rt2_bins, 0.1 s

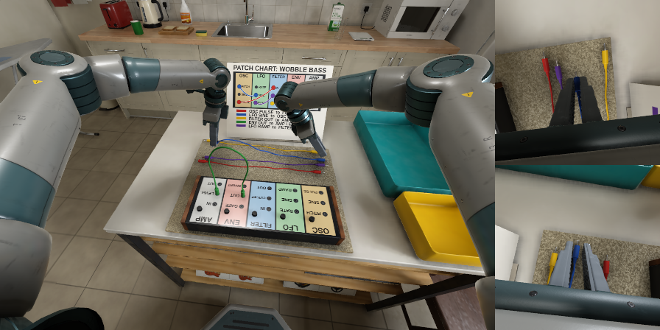R 692 -218 63, -1 -60 -80, -100 2 0, 17. L 700 193 70, 0 15 -99, 100 -2 0, 10. Base. Head 6 47. Camera 136 8 565, 67 7 -74, 10 -100 0

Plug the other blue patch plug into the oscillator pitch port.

0 128 129 127 122 128 129 220 128 129 128 122 128 129 255 128 128 128 128 128
